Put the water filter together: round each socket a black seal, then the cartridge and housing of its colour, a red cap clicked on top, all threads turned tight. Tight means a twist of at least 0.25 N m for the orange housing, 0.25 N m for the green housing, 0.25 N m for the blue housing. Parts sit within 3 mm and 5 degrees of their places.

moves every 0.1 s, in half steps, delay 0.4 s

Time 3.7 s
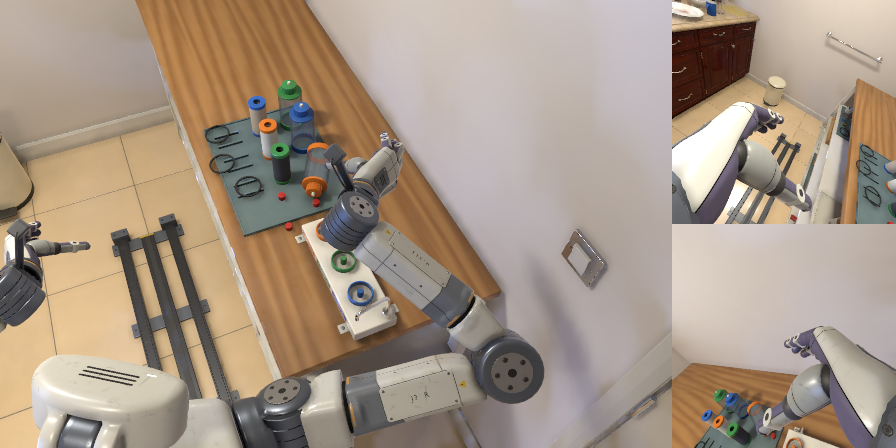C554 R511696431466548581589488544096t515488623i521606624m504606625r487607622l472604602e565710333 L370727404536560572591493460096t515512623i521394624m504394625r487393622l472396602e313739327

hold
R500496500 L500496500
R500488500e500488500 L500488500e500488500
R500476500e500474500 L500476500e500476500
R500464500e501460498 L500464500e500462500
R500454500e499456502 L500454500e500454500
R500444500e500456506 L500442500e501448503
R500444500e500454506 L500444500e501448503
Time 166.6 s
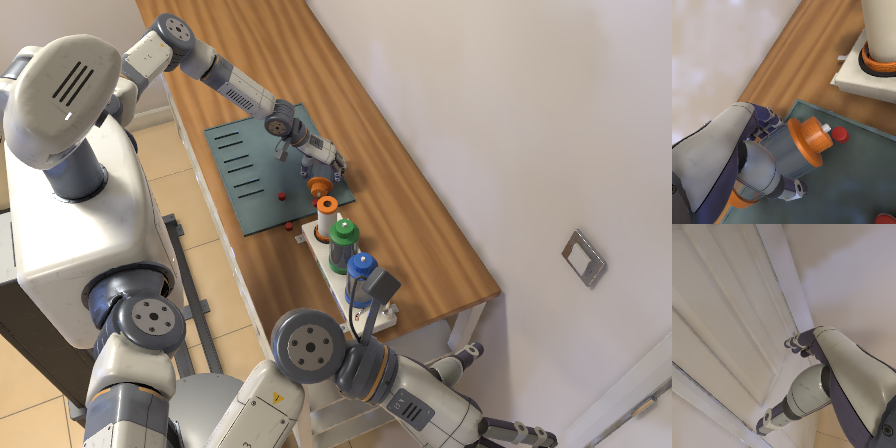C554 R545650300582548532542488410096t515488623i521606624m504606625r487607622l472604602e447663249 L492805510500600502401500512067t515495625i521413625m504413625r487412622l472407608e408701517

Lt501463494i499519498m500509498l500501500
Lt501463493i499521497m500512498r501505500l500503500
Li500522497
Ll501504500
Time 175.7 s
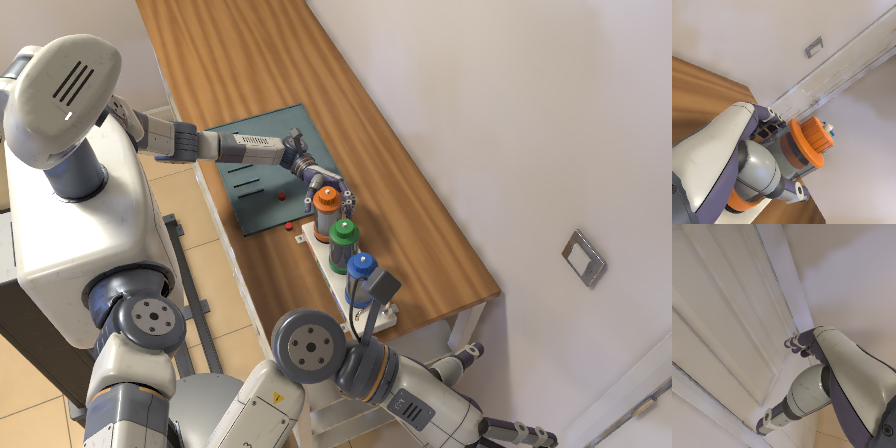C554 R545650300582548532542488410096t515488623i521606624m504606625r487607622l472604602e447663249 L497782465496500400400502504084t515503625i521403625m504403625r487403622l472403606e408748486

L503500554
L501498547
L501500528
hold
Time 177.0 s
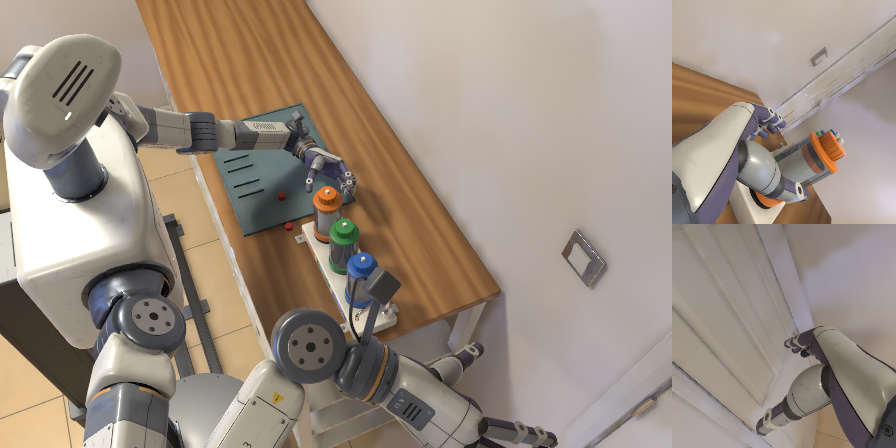C554 R545650300582548532542488410096t515488623i521606624m504606625r487607622l472604602e447663249 L498782480496500400400502504085t515503625i521403625m504403625r487405622l472403606e420743488

Ll501508464
Ll499497486
Lr500500498l500500498
L499496502506498502500t500488502i500512501m500512500r500500495l500500498
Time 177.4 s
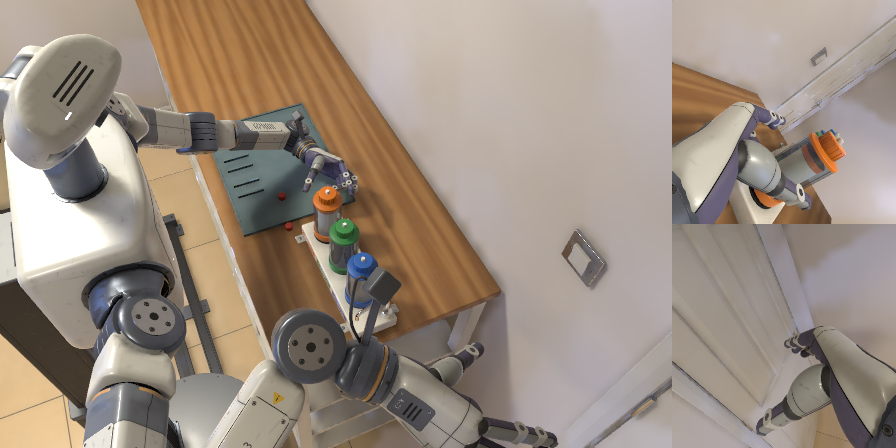C554 R545650300582548532542488410096t515488623i521606624m504606625r487607622l472604602e447663249 L498782480496500400400502504096t515511623i523396625m506394626r490460576l479463576e420743488

L499486502516494503500
L497476501524492504500t500487501i500511500m500511500
L496468499532488504500t500490499i500509499m500511499e407484545
L496464499536486506500t500491500i500509500m500511500
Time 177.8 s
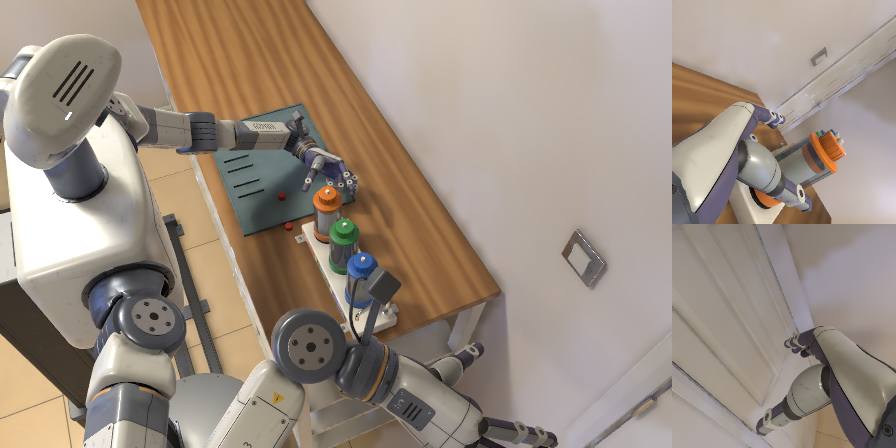C554 R545650300582548532542488410096t515488623i521606624m504606625r487607622l472604602e447663249 L498782480497502400400501503089t515506625i523403626m506401626r490460568l478461561e419743489

L497464497536486506500t500497500i500504500m500505500
L499464497537486504500t500499500
L499464497537486504500t500490500i500504500m500503500r500500499l501500499
L499464497539486504500t500498500i500501500m500502500r500499500l501500500
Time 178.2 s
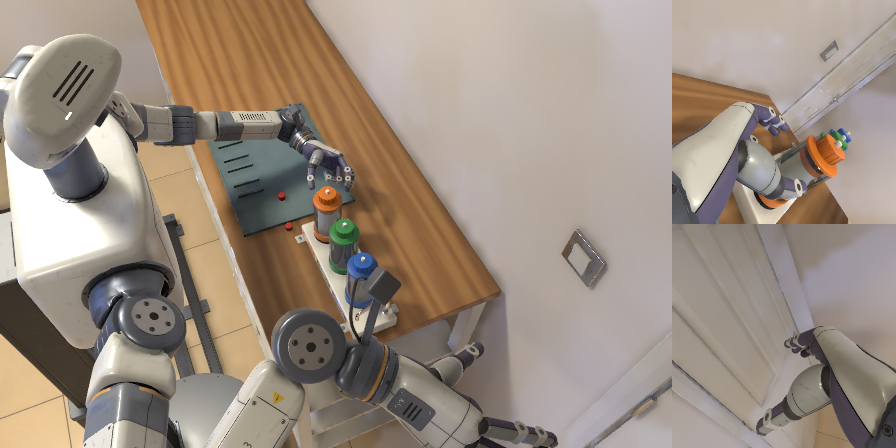C554 R545650300582548532542488410096t515488623i521606624m504606625r487607622l472604602e447663249 L497777480503521402400498496065t515493625i523414625m506413625r490460566l478461560e402740497

L499464496538486506500t500491499i500505499m500506499r500500499l500500499
L499464496536486506500t500503500i500499500m501500500r500500501l500500501
L499464496536486506500t500503500m500499500
L498466493536486506500
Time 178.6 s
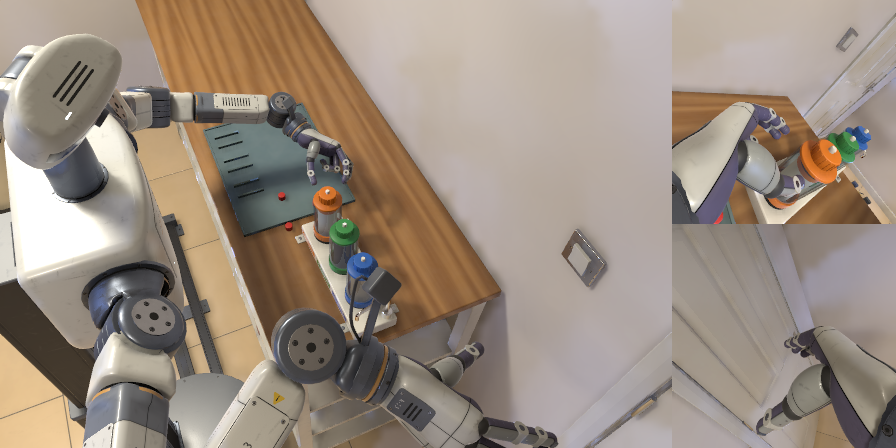C554 R545650300582548532542488410096t515488623i521606624m504606625r487607622l472604602e447663249 L498771480512548413401497485055t515488625i523418626m506417625r490460566l479461559e390732504

L499468491536486506500
L499472485535488507500l500500499
L498476480537488510500
L499480477536486512500
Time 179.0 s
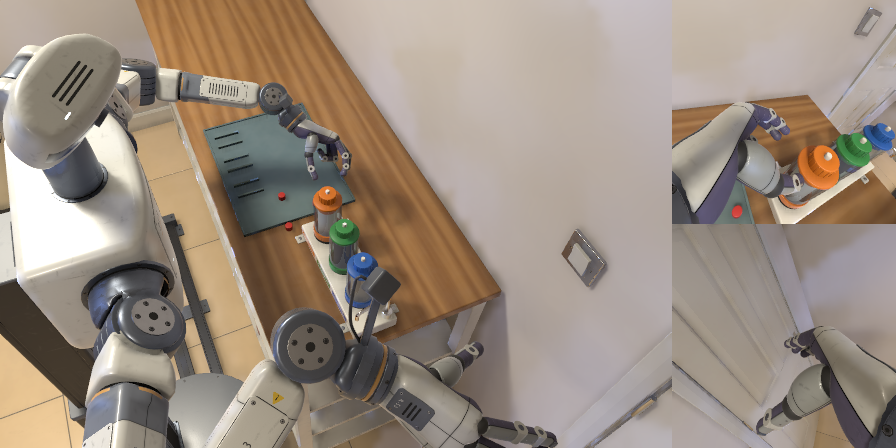C554 R545650300582548532542488410096t515488623i521606624m504606625r487607622l472604602e447663249 L497765479517569429403498475057t515489625i523417626m506417625r490460567l479461560e385719512

L501484473536484512500
L502486469536484512500
L502486469535484514500e544522494
L502488469535486516500
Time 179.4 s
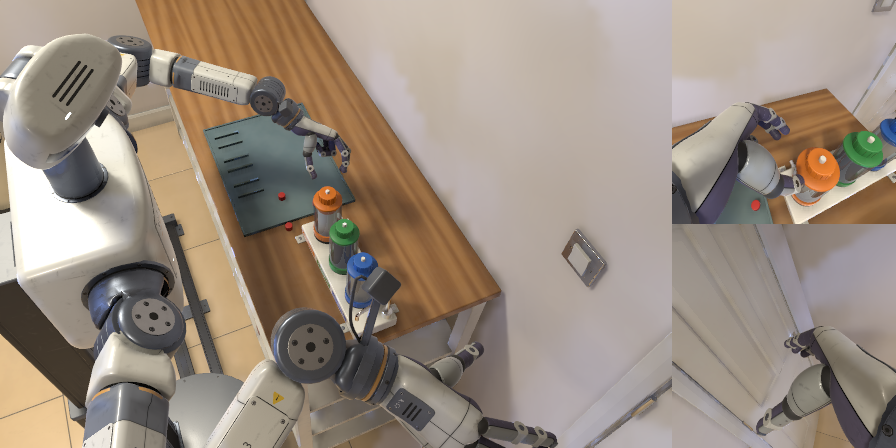C554 R545650300582548532542488410096t515488623i521606624m504606625r487607622l472604602e447663249 L497761476517585449406499466058t515490625i523417626m506417625r490460567l479461559e386712515

L504488470535486516500
L502490467532486517500
L502490467532486517500
L501490471530486516500
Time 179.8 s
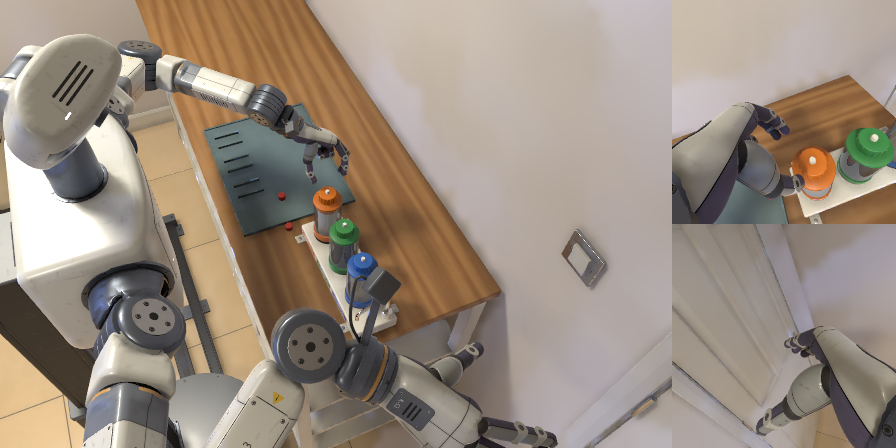C554 R545650300582548532542488410096t515488623i521606624m504606625r487607622l472604602e447663249 L497759471513594470409499458058t515490625i523417626m506417625r490460567l479461559e393716514

L500490475527488515500
L500494481519492513500
hold
hold
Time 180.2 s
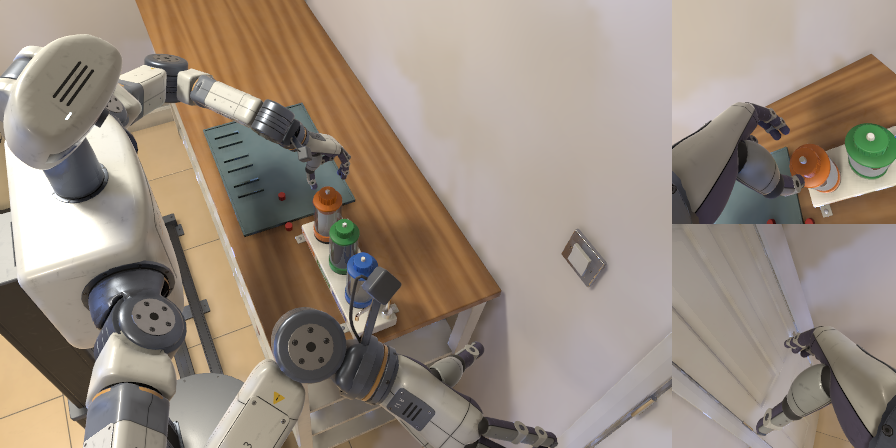C554 R545650300582548532542488410096t515488623i521606624m504606625r487607622l472604602e447663249 L497757466505600491414500449058t515490625i523417626m506417625r490460567l479461559e408722509

hold
L498500499500500500500
hold
hold
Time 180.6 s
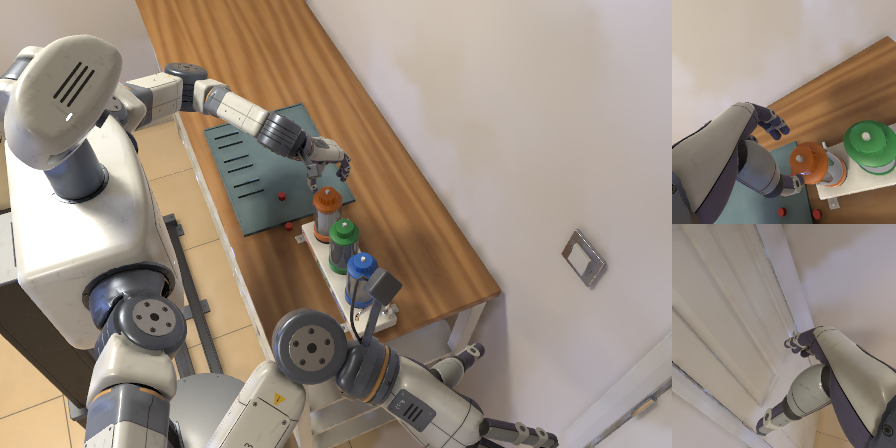C554 R545650300582548532542489410096t515488623i521606624m504606625r487607622l472604602e447663249 L497756464500600500416500446058t515490625i523417626m506417625r490460567l479461559e415724506

L500524500
L500546500
L497554501
L499542502
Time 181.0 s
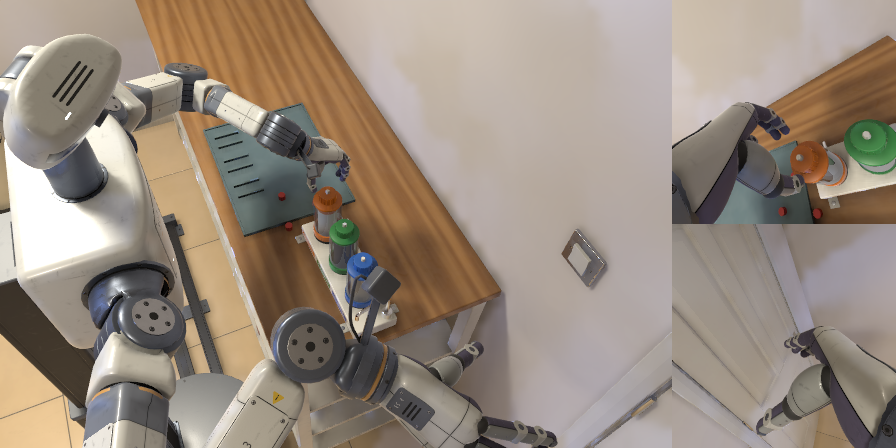C554 R545650300582548532542488410096t515488623i521606624m504606625r487607622l472604602e447663249 L497756464500600500416500446058t515490625i523417626m506417625r490460567l479461559e415724506

L500536500
L500530500
L499520497
hold
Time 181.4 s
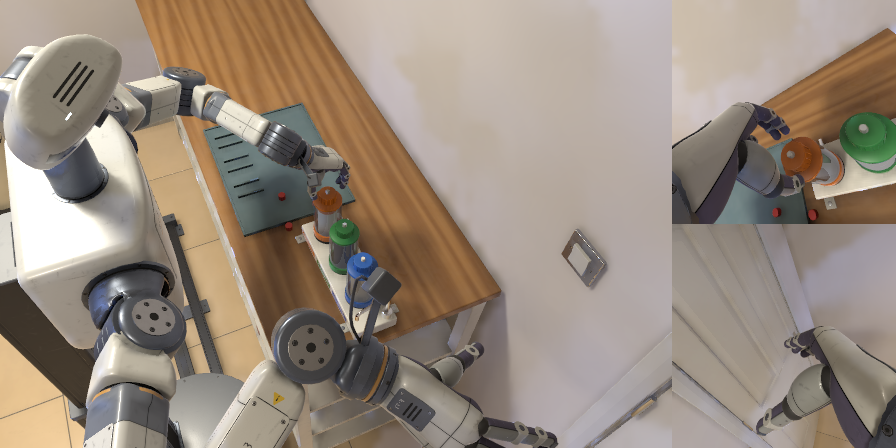C554 R545650300582548532542488410096t515488623i521606624m504606625r487607622l472604602e447663249 L497766464500600500416500446058t515490625i523417626m506417625r490460567l479461559e413727505

hold
Lt500494500i500505500m500506500
Lt500488500i500511500m500512500
Li500511500m500512500
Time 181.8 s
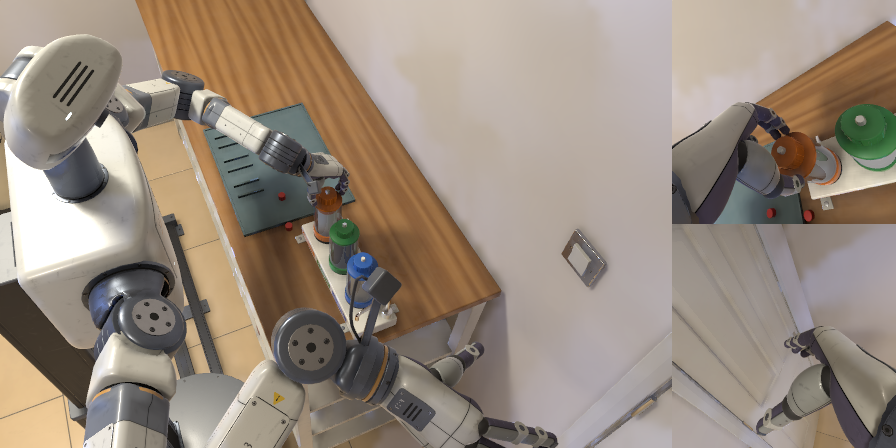C554 R545650300582548532542488410096t515488623i521606624m504606625r487607622l472604602e447663249 L497769464500600500416500446058t515490625i523417626m506417625r490460567l479461559e412728505

Lt500489500i500511500m500510500
Lt500496500i500501500m500499500
Lt501492498i500505498m500505498r500500499
Lt501481494i499510497m500510496r500500497l501500498
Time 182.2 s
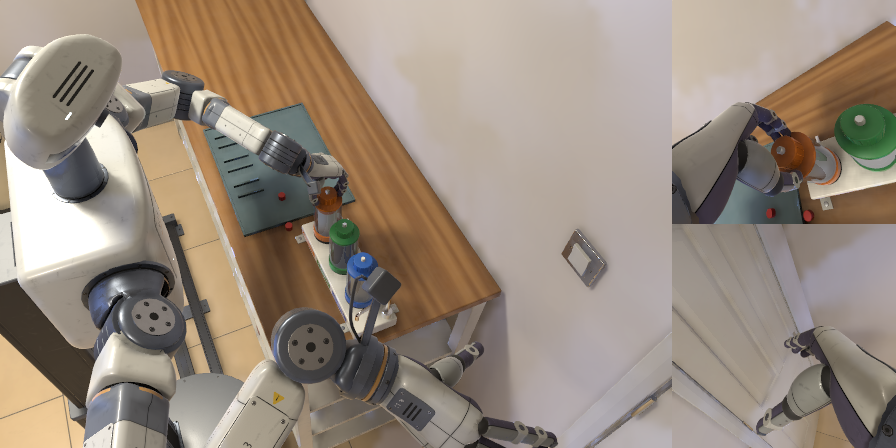C554 R545650300582548532542488410096t515488623i521606624m504606625r487607622l472604602e447663249 L497769464500600500416500446039t515480625i523426626m506426625r490460567l479461559e412728505

Lt502473491i498516496m500515495
L500500500r500500497l501500497
Lt502473492i498516497m499515496r500500497
Lr500500497l501500497
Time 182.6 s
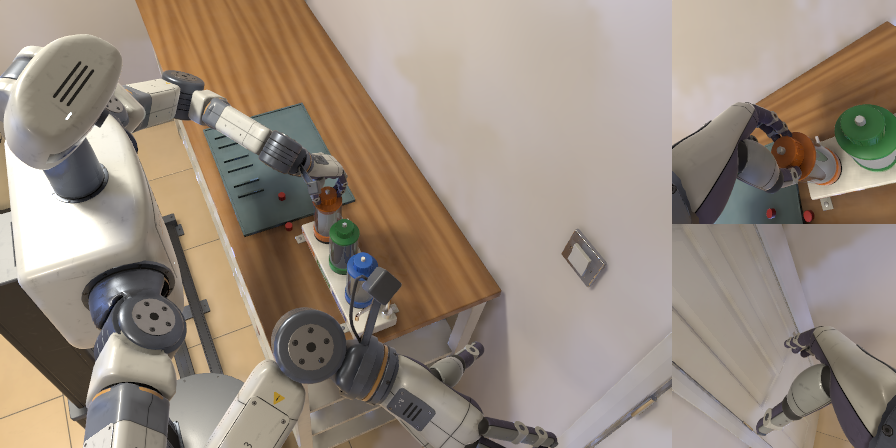C554 R545650300582548532542488410096t515488623i521606624m504606625r487607622l472604602e447663249 L497769464500600500416500446035t515478624i524428625m506428625r490460565l479461558e412728505

Li498516496r500500497
Lm500514495r500500497l500500498
hold
L500500500500516500500i499515496r500499497l500499498
L500500500500544500500e474468527
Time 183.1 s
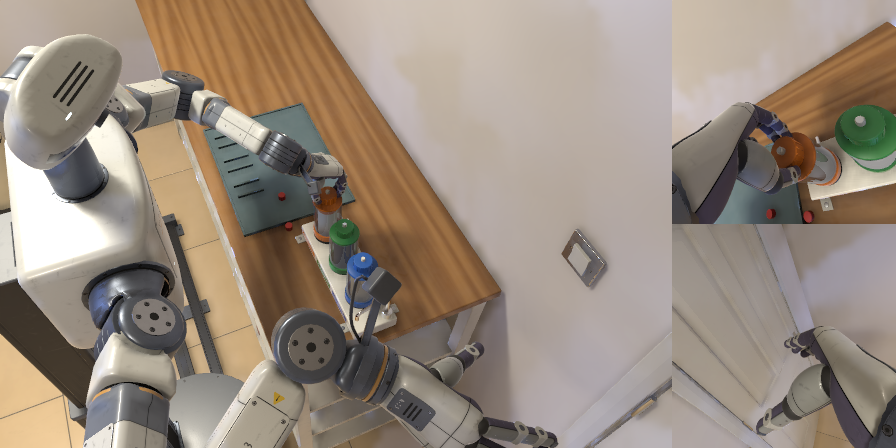C554 R545650300582548532542488410096t515488623i521606624m504606625r487607622l472604602e447663249 L497769464500600500416500446034t515478624i523429626m506429625r491460560l480461554e412728505

L500500500499574502500
L498500499499594502500r499499499l500499499
L498500499497604501500
L498500499498604499500e483430532
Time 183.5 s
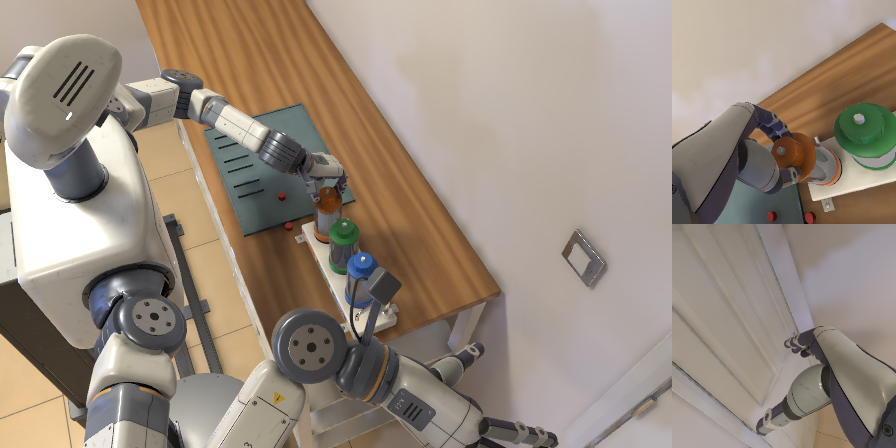C554 R545650300582548532542488410096t515488623i521606624m504606625r487607622l472604602e447663249 L497769464500600501407500462034t515478624i524429626m506429625r491459557l479460552e410726507

L498500499498598499500r500498499l500499499e509418530
L498500499498590499500e525428521
L500500500498584499500
L500500500500584500500
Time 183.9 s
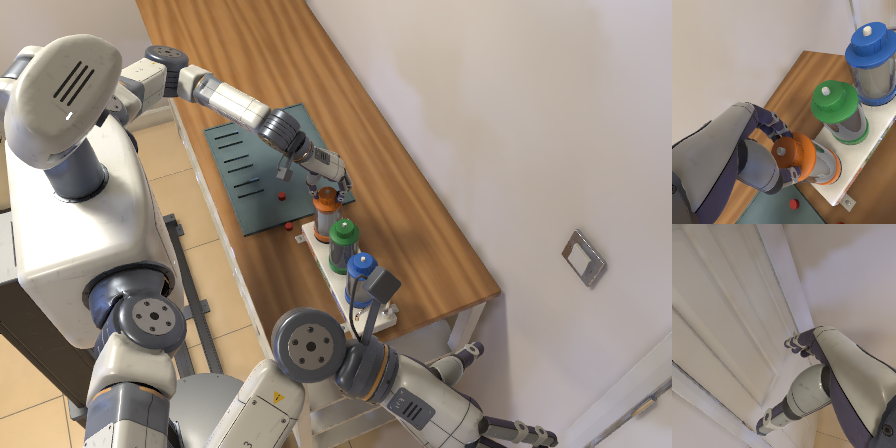C554 R545650300582548532542488410096t515488623i521606624m504606625r487607622l472604602e447663249 L497769464499600500402499521034t515478624i524429626m506429625r490459557l479459551e404714514

L500500500500590500500
L500500500500598500500
L500500500500606500500
L500498500500610500500e585510467
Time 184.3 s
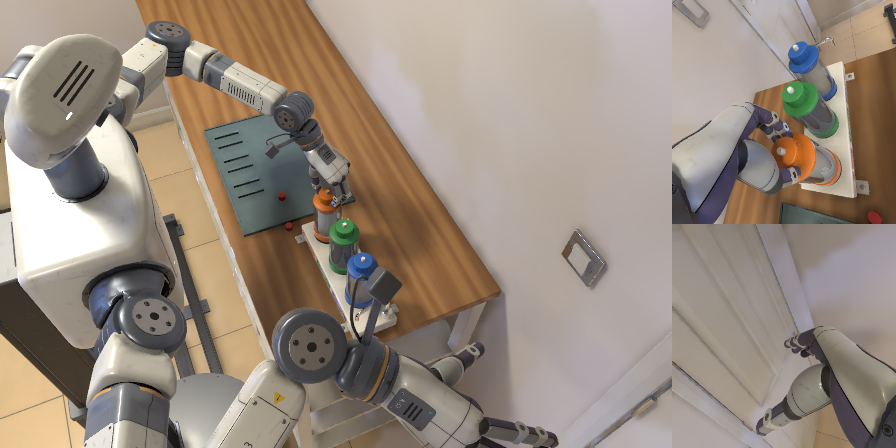C554 R545650300582548532542488410096t515488623i521606624m504606625r487607622l472604602e447663249 L497769464500600500431500572034t515478624i524429626m506429625r490457556l478458551e409705516

L500498500500610500500
L498498499500612500500
L498498499500610500500e591486454
L498498499500606500500
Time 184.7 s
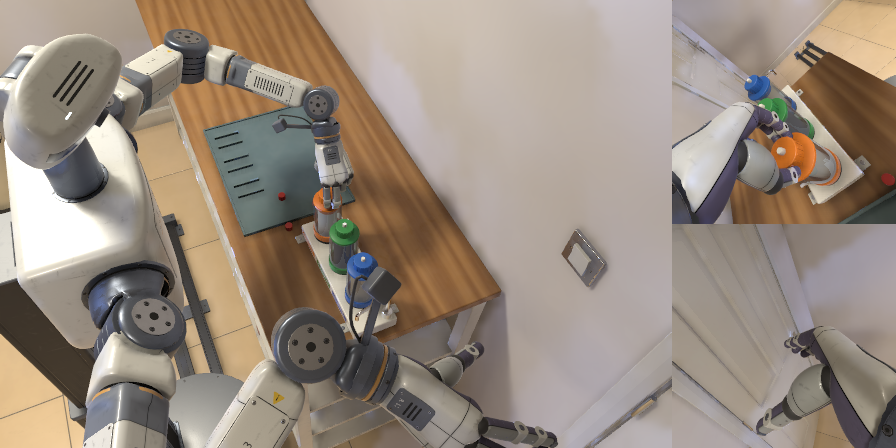C554 R545650300582548532542488410096t515488623i521606624m504606625r487607622l472604602e447663249 L497769464500600500502500600034t515478624i524429626m506429625r490457556l478458551e422708511

L500498500502594501500e571480458
L498498499502574501500
L498496499502542501500
hold
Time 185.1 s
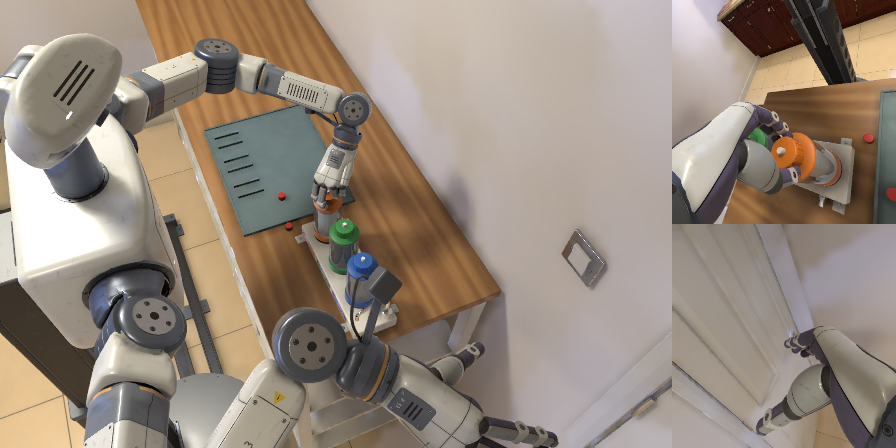C554 R545650300582548532542488410096t515488623i521606624m504606625r487607622l472604602e447663249 L497769464500600499561500579034t515478624i524429626m506429625r490457556l478458551e439706503

hold
L498498499500500500500
Lt502476493i498513497m500511497
Lt501490498i499505499m500505499
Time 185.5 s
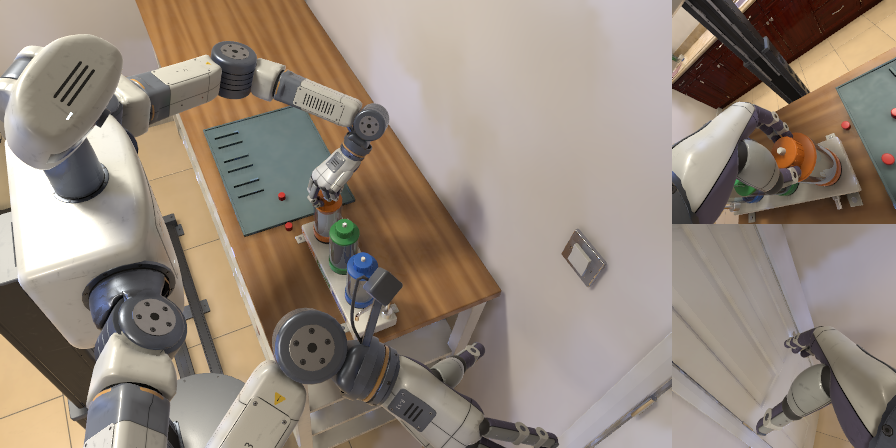C554 R545650300582548532542488410096t515488623i521606624m504606625r487607622l472604602e447663249 L497769464500600500584500554034t515478624i524429626m506429625r490457556l478458551e446705498

Lt500501500i500499500m500499500
Lt500502500i500497500m500497500
L500498500t500504500i500495500m500495500
Lt500504500i500495500m500494500r500501504l500501503
Lm500497500
